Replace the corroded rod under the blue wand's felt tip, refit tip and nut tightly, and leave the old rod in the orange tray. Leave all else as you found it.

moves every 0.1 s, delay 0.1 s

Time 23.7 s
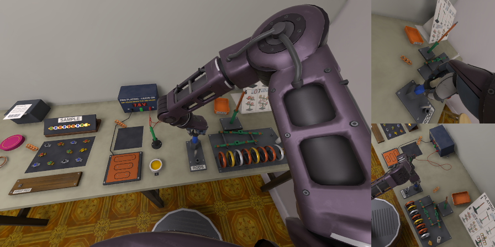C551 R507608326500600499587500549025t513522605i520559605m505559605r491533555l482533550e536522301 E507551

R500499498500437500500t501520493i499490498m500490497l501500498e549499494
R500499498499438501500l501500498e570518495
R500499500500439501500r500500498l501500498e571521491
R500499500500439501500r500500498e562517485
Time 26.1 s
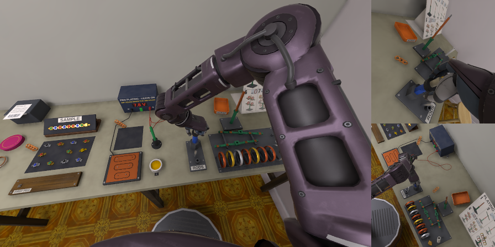C551 R507608326500600500599500517033t513517605i520562605m505562605r492534555l482533550e530521301 E507551

R500500499500496500500e501500500
R501500498500467499500t500506500i500495500m500496500e520500502
R501500499500449500500t500505500i500499500m500495500e533502504
R500499499500441500500t500500499e539501503
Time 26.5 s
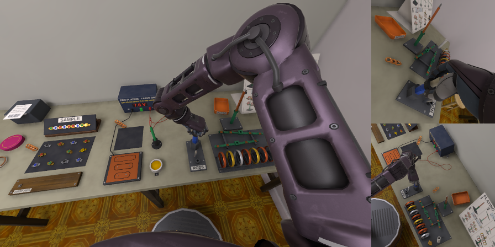C551 R507608326500600500599500512025t513521605i520558605m505559605r492534555l482533550e528521300 E507551

R499499499500438500500t500505499i500497500m500499500e535493498
R499499499500438500500t501514496i499493498m500496498r500500499l500500499
R498500499500438500500t501521493i499490497m500493496r500500497l501500498e548499495
R499500499500439501500t501522492i499490497m500491496e567519495
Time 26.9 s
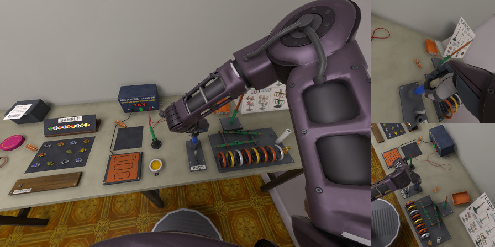C551 R506608326501600500567500574024t513521605i520557606m505557606r492534555l482533550e542519300 E507551

R499499500500439501500t501520493m500490496l501501498
R500499500500439501500t502519494r500500498l501500498e562517484
R499499500501438500500r500500498l500500498e554516482
R499499500501443500500t503520493r500500498l500500498e543517484
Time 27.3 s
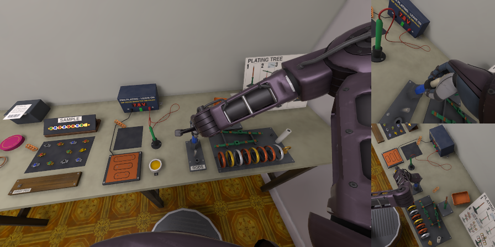C551 R506608326500600499491501600021t512524604i521556605m505558605r492534552l483533547e565525297 E507551

R499499500500451500500e526507488
R498499501500465501500t501510498i499495499m500495499e512500493
R498499501501482501500t499500500i500499500m500500501r500500501l500500501
Rt499498500i500502500m500503500e503502499
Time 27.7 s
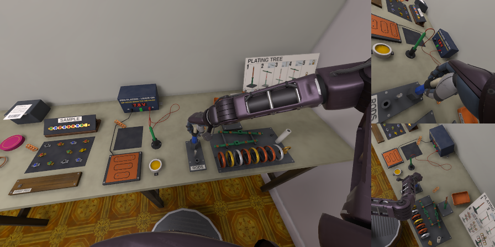C551 R506608326501600499427501569021t513523604i521556605m505557605r492534550l482533545e577529292 E507551

Rt500497500i500505500m500505500
Rt500497500i500505500m500505500
Rm500501500
hold
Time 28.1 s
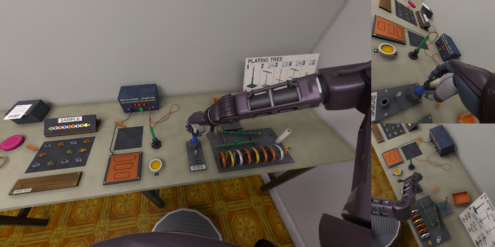C551 R506608326500600500421500561029t513519605i521560605m505561605r492534551l482533546e578529292 E507551

R499500499500502500500
R499500498500514499500t500499500m500501500r500500501l500500501
R499500499499530499500r500500502l500499502
R499499500500546500500t500499500i499501500r500501503
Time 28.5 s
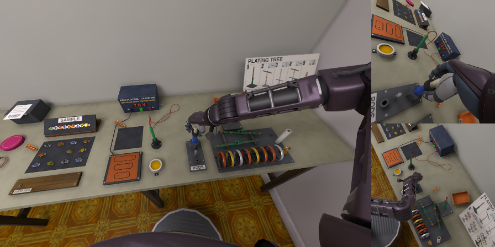C551 R506608326500600500423500563031t512518605i521561605m505561605r492534551l482533546e579531292 E507551

R499499500501556500500r500500503l500500501e481517516
R498499500501560500500l501500501e458498522
R497500499500562499500l501500501e439474523
R497499500500561499500l500500501e427461517
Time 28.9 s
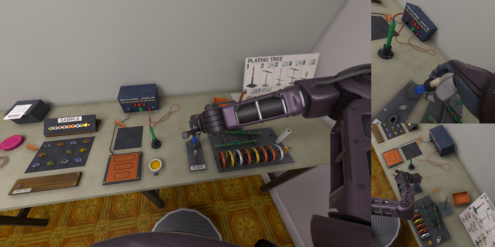C551 R506608326500600499485501599033t512517605i520562605m505562605r492534555l482533548e572537297 E507551

R499499500500562498500l500500501e422458508
R501499500501562498500e426466501
R501499499501562499500e441483499
R500499499500563499500e451493498
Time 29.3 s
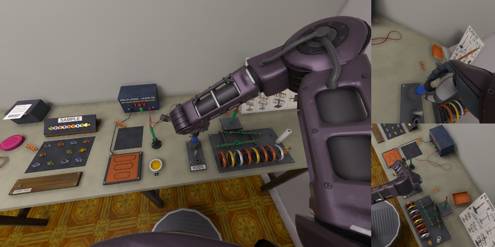C551 R507608326500600499562501578033t512517605i520562605m505562605r492534555l482532549e545523301 E507551

R499499499500561500500e457497497
R499499500500554500500e463497496
R498499500500540500500t500506500i500495500m500495500e474499496
R499500499500511500500e492500499
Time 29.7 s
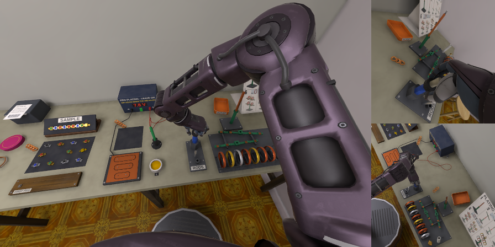C551 R507608326500600500600500509033t512517605i520562605m505562605r492534555l482532549e528521300 E507551

R500499499500481500500t500506500i500495500m500495500e510500501
R501500499499456500500t500505500i500501500m500501500e527499503
R500500499500444500500t500504499i500498500m500498500e538505505
R499499499500439500500t501512496i499494498m500495498r500500499l500501499
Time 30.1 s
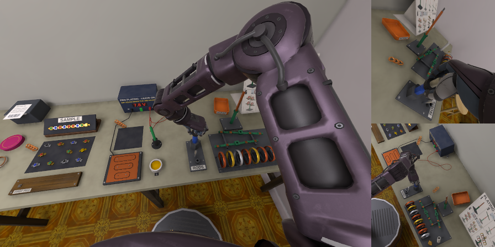C551 R507608326500600499598500520025t512521605i520559605m505559605r492534555l482532550e530521300 E507551

R499499499501438500500t502519493i499490497m500490496r500500497l500500498e533488495
R500499499500438500500t502520493i499490497m500490496l501500498e538490493
R499499498500438500500t501520493l501500498e559508495
R500499499500438501500r500500498l501501498e572522493
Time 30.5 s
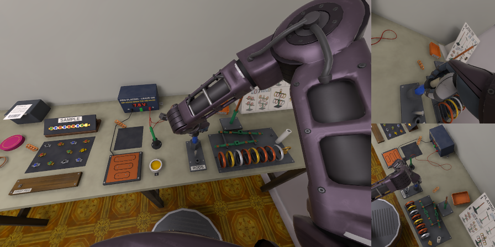C551 R506608326501600500551500586021t514524604i520557605m505557605r492534553l482533548e544519300 E507551

R500499500500439501500r500500498l500500498e566521488
R500499500500439500500r500500498l500500498e558516483
R499499500500440500500e549515482
R499499500500446501500r499500498l500501498e535512485
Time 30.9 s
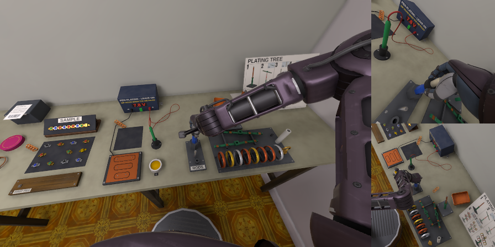C551 R506608326501600499471501596021t513524604i520557605m505558605r492533551l483533545e568526296 E507551

R499499500500457501500t500515496i499494499m500493498r500500498e517503491
R498499500501474501500t500505499i500498500m500497500r500501500l500500501e508500495
R498499500501491500500t500499500i500501500m500501500r500500501e505505498
R498500500500512500500t500497500i500503500m500503500
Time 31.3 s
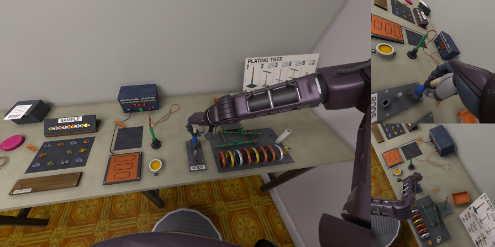C551 R506608326500600500422500563022t513523604i520557605m505558605r492534549l482534544e578529292 E507551

R499500499499530499500t500497500i500505500m500505500
R499499500500546500500m500504500
R499499500501556500500t500497500i500501500m500501500r500500501e479518517
R498499500501561500500t500497500r500500503l500500501e461499522
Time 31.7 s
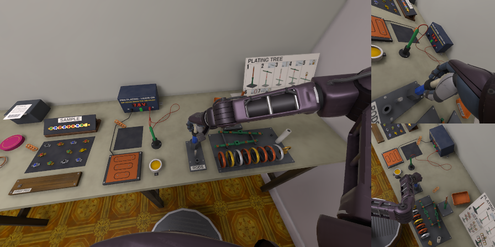C551 R506608326501600499446501584030t513520604i520561605m505562605r492533550l482533545e579536293 E507551

R498500500500562499500i500501500l500499502e441477523
R498500499500562499500i500501500m500501500r500501503e428462517
R499499499500562498500m500501500r500500503l501499502e423459509
R500499500501563498500r500500502e426465502
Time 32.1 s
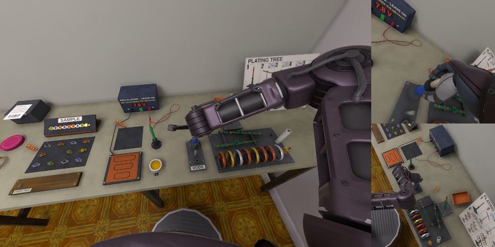C551 R506608326499600499525501597032t513517604i520562605m505562605r492534553l482532547e560531301 E507551

R500499500501563499500l500500501e438480499
R500499500500563499500l500500501e448490497
R500499499500561499500r500500501e456495496
R499499500500553499500l500501501e463496495
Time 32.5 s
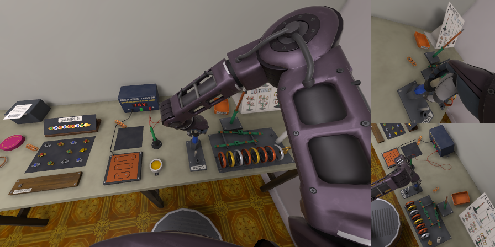C551 R507608326500600500584500555033t513517604i520562605m505563605r492534555l482532549e536522301 E507551

R499499499500540500500t500505500i500496500m500495500l500501501e474498496
R499500499500511500500e492500499
R500500499500481500500i500496500m500495500e511500502
R501501499499456500500t499504500i500496500m500495500e527502504
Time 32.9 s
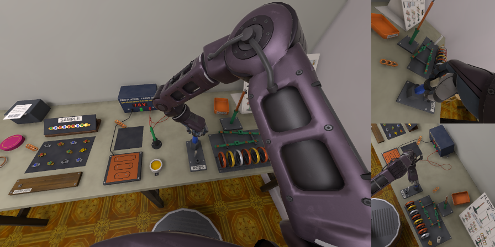C551 R507608326500600500600500494027t513520605i520559605m505559605r492533556l482533550e526521300 E507551

R500501499499444500500t499499500i500496500m501500500e538504505
R499501499500439500500i500495500m500501500
R498500499501438501500t500508498i499498499m500496498r500500499
R498501498500438501500t501517495i499495498m499492497r500500498l500500498
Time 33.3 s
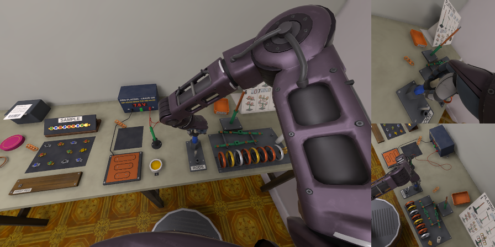C551 R507608326501600499582500558025t513520605i520556605m506558605r492533556l482533550e537522301 E507551

R498500498500438500500t502523492i499492497m500489496r500500497e558511496
R499500499500438500500t502520494l501500498e571524494
R500500500500439501500i499491497m500489496r500500498l501501498
R500500500500439500500i498491498r500500498e558513482
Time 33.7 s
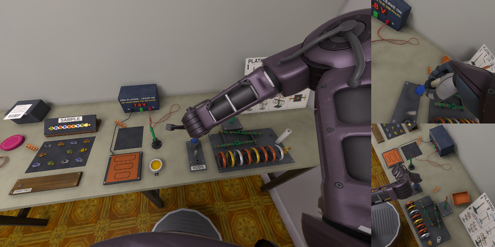C551 R506609326500600499511501599021t513523604i520556605m506557605r492533553l482533548e558524299 E507551

R499500499501440500500r500500498l500500498e548515482
R499500500500447500500e535513486
R499500500500457501500t501515496i499494499m500492498r500500498l500500499e517504491
R498500501501474501500t500505499i500498499m500497499r500501500
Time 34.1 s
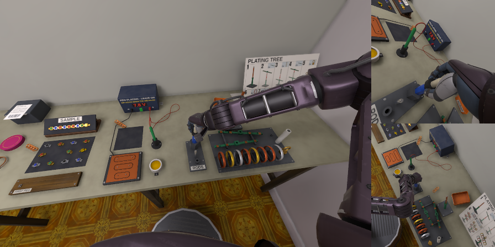C551 R506609326501600500437501578021t514523604i520556605m505557605r492533551l482533546e576529293 E507551

R498500500501489501500t500499500i500501500m500501500r500500501l500500501e504502498
Rt500498500i500504500m500504500
Rt500496500i500505500m500506500
R499500500500500499500
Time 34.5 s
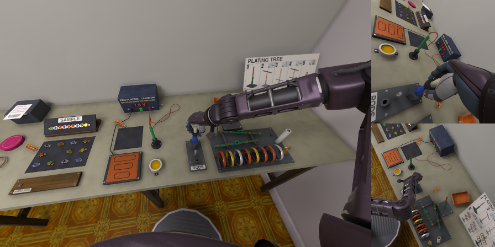C551 R506608326499600500421499561025t514520604i520557605m505558605r492533551l482533546e578529292 E507551

Rm500501500
Rt500498500m500500501r500500501l500500501
Rt499499500i500501500m500500501r500500502
R499500499500508500500m500501500l500499502
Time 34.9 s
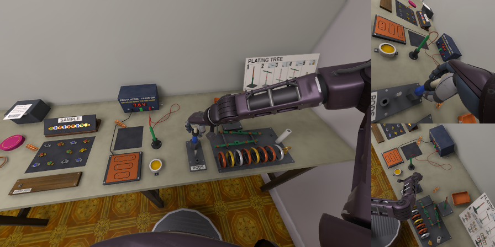C551 R506608326500600500421500561032t514517605i520561605m505562605r492533552l482533547e578529292 E507551

R499500499500522500500r500500502
R499500499500538500500l500500501
R499499500500551500500l500500501e488522513
R498499500500559500500r499501501l500500501e471512520
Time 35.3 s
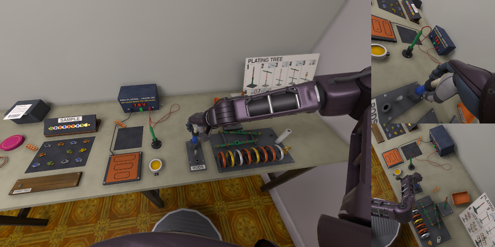C551 R506609326500600500439501579033t513517605i520562605m505563605r492533554l482532549e580535293 E507551

R497499500500562500500e452492523
R498499499500561499500e436472520
R499499499500562498500e426460514
R500498499500562498500e424460505
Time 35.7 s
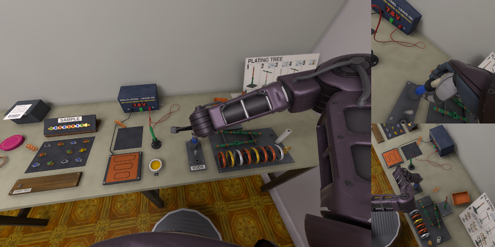C551 R506608326499600499516501599033t513517605i520562605m505563605r491534555l482533550e564534300 E507551

R500498500501562498500e431470500
R500498500501562499500e442484498
R500499500500562499500e451491496
R500499500500558500500e459495495
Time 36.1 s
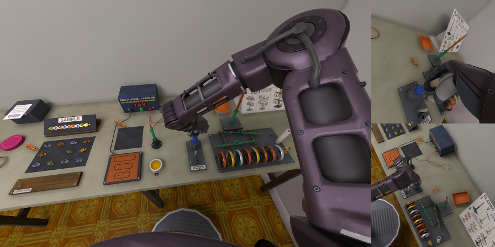C551 R507608326500600500583500555033t513517605i520562605m505563605r491534555l482533550e538522302 E507551

R499498500500549500500e467497495
R498499499t500505500i500496500m500495500
R499500499500496500500e501500500
R501501499499467500500t500505500i500496500m500495500e519501503
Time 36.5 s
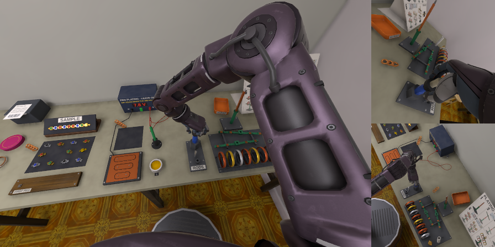C551 R507608326500600500600500494031t513517605i520561605m505562605r491534555l482533550e525521300 E507551

R501501499499449500500t500504500i500498500m500501500e533503505
R500500499500441500500t500501500i500501500m500499500e538501503
R499500499501439501500t500509498i500497500m500496499r500500499
R499500499501439501500t501516495i499493498m500492497r500500498l501501498
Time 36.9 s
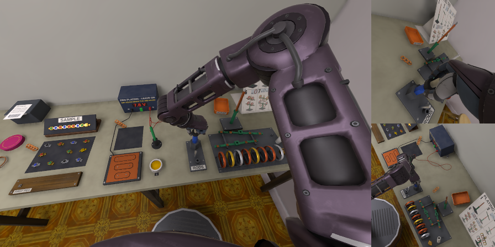C551 R507608326500600499587500549025t513521605i520558605m505559605r491534555l482533550e536522301 E507551

R500501498500438500500t501521493i499491497m500490496e547500495
R500500498500438500500i499493498r500500498e566518495
R500500500500438500500i499492498m499489496r500500498l500500498
R500500500500438500500r500500498e562518485
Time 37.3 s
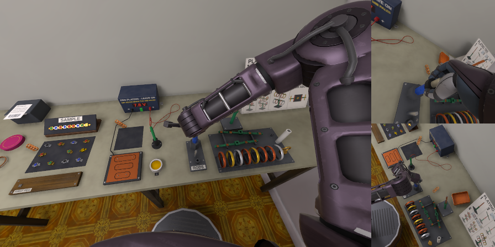C551 R507608326500600500532500595021t514523604i520556604m505557605r491534553l482533548e554522300 E507551

R500500500500438500500r500500498l500500498e556515481
R500500500500442500500t500520493m500490497r500500498l500501498e545516483
R500501500500450501500e528507487
R499500501500465501500t500510497i500496499m500495498e513502493
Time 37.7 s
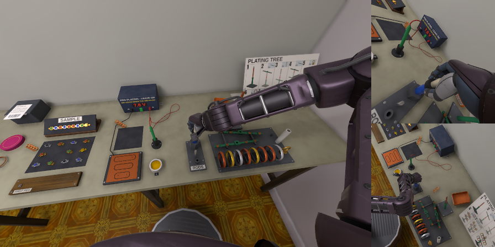C551 R506608326501600500444501583020t514523604i520556605m504557605r492534551l482534545e575528294 E507551

R499500501500482501500t500499500i500499500m500499500r500500501l500499501
Rt500498500i500502500m500502500
R499500500500499500500t500497500i500504500m500504500
Rt499497500i500505500m500505500
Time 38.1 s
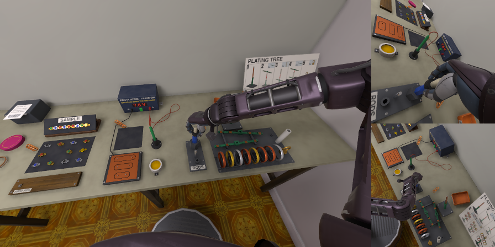C551 R506608326500600500421500561024t515521604i520556605m504557605r492534551l482533546e578529292 E507551

Ri500502500m500502500
R499500500
Rt499498500i500501500m500501500r500500502l500500501
Re505505499
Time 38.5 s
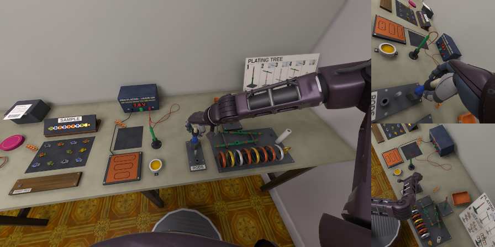C551 R506608326500600500421500561030t514518604i520560605m504561605r492534551l482533546e578529292 E507551

R499500499500502500500t499499500m501501500
R499500499500514500500i500501500r500500502l501500501e510522500
R499500499500530500500l501500501
R499499500500546500500r500500502l500500501
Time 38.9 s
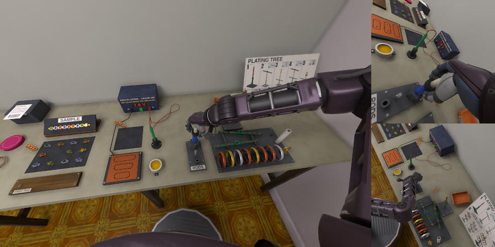C551 R506608326500600500425500566033t513517604i520561605m505562605r492534553l482533547e580532292 E507551

R499499500500556500500l500500501e477513517
R498499500500561500500r500500501l500500501e455492523
R497499499501562499500l500500501e438470523
R498499499501561499500l500500501e427461517
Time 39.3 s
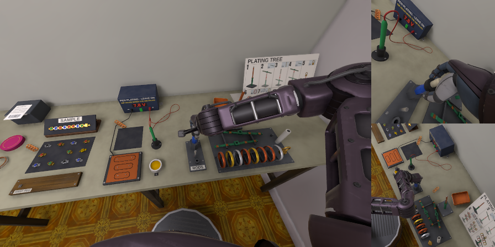C551 R506609326499600499495501600033t513517604i520562605m505562605r492534555l482533549e573538297 E507551

R500499499500562498500e422457508
R501498500500562499500l501500501e425463500
R500498500500562499500e440482499
R499498500500563499500e450493498
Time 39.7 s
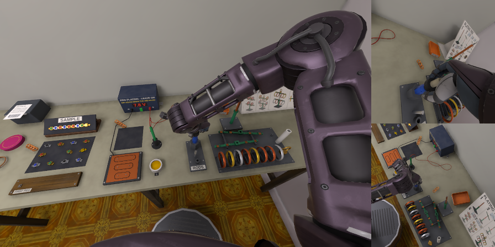C551 R507608326499600500570500572033t513517604i520562605m505562605r492534555l482533550e546523301 E507551

R499499499499561499500e456497497
R499499500500554499500e462497495
R499499499500540500500t499505500i500497500m500495500e474498496
R500500499500511500500e492500499
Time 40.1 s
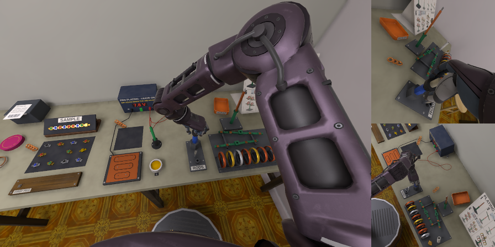C551 R507608326500600500600500502033t513517604i520562605m505562605r492534555l482533550e528521300 E507551

R500500499500481500500i500497500e511500502
R501500499500456500500t500504500i500497500m500501500e527501504
R500500499500445500500t500499500i500497500m500501500e538504505
R499501499500439500500i500497500
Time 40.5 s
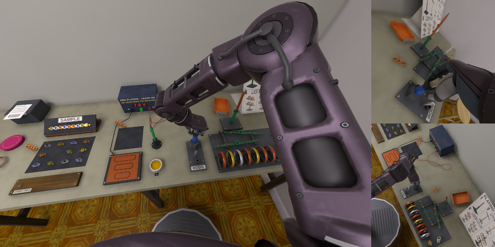C551 R507608326500600500598500521025t512521605i520559605m505558605r492534555l482533550e530521301 E507551

R499501500500438500500t500502500i500501501m500499500e532489495
R499500499500438500500t501511498i500498500m500496499r500500499l500500499e539491493
R499500498500439501500t502518495i499494498m500492497r500500497l500500498e559510495
R500500499500439501500t502521493i499491497m499490496e571523494
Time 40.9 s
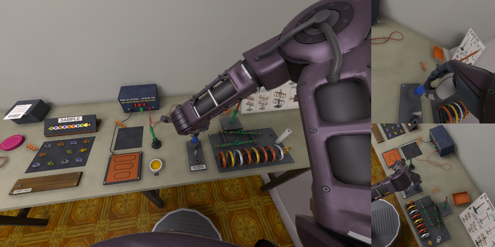C551 R507608326501600499541500591023t513522604i520558605m505558605r492534555l482533549e544519300 E507551

R500500500500438501500i499491497l500500498
R500500500501438500500i499490498m499489497r500500498l501500498e558516483
R499500500501440500500r500500498e550517482
R500500501500447501500r500500498l500500498e536514485
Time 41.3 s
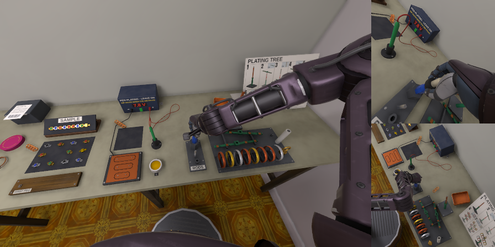C551 R506608326501600500460501592021t513524604i520557605m505558605r492534552l483533547e568526296 E507551

R500500501500457501500t501514496i499493498m500492497l500500499e517505491
R499499501500474501500t500505499i500498499m500497499r500500501e506501496
R498499501t500499500i500501500m500501500l500500501
Rt500498500i500504500m500504500
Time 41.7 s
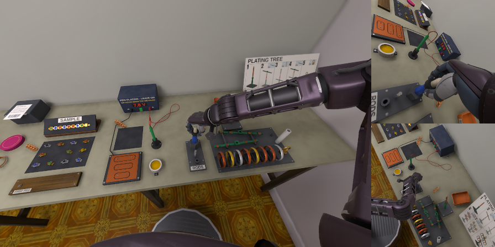C551 R506608326500600500421500562022t513522604i520557605m505558605r492534551l482533546e578528292 E507551

Rt500497500i500505500m500505500
hold
Rm500501500
hold
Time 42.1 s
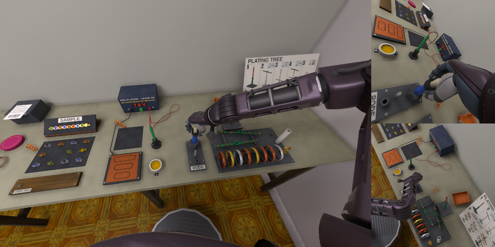C551 R506608326500600500421500561030t512519604i520561605m505562605r492534552l482533546e578529292 E507551

hold
hold
R499500499500507500500t500498500r500500501l500500501
R499500499500521499500r500500502l500499502
R499500499500538499500m501500500
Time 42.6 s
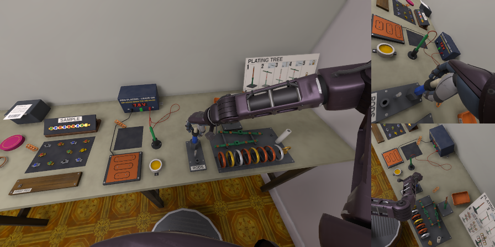C551 R506608326500600500425500566031t512518604i520562605m505562605r492534552l482533547e578529292 E507551

R499499500501552500500r500500502l500500501
R498499500501560500500l501500501e472515520
R498499500501562500500e453492523
R498499499500562500500t500499500r500500501l500500501e435469520
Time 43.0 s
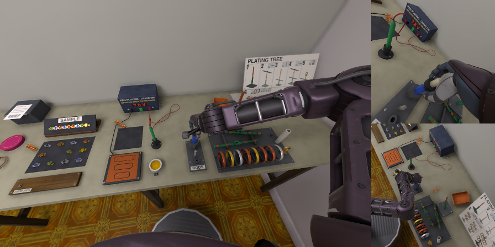C551 R506608326500600499485501599032t512517604i520562605m505562605r492533555l482532549e575539296 E507551

R499499499500561499500e427459513
R500499499500562498500l500500501e424459505
R500499500500562498500e431471500
R500499500500563499500e442484498
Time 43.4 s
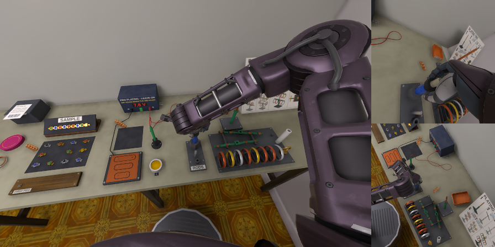C551 R507608326500600500562501578033t512516604i520562605m506562605r492533555l482532550e550526302 E507551

R499498500500562499500e451492497
R499498499500557499500e459496496
R499499499500549500500e467498495
R499500499t500505500i500496500m500495500
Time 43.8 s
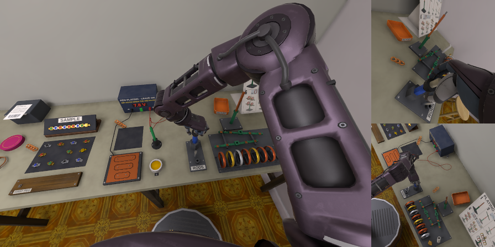C551 R507608326500600500600500509033t512516604i520562605m506562605r492533555l482532550e530521301 E507551

R500500499500496500500e501499500
R501500499500467500500t500505500i500496500m500495500e519500503
R500501499500449500500t500504500i499496500m500495500e533503505
R499501499500441500500t500499500i499495500m499500500e539504504
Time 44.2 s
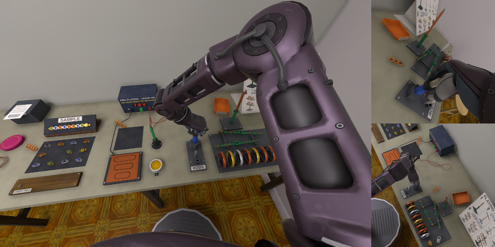C551 R507608326500600500598500521025t512520605i520558605m506558605r492533555l482532550e528521300 E507551

R499500499500439500500t500501500i499500500m500499500e534493498
R499500499500438500500t501510498i500498499m500496498r500500499l500501499
R498500499500438500500t502518495i499494498m500492497r500500498l500500498e548501495
R498500499500439501500t502522493i499490497m500490496r500500497l501500498e568521496
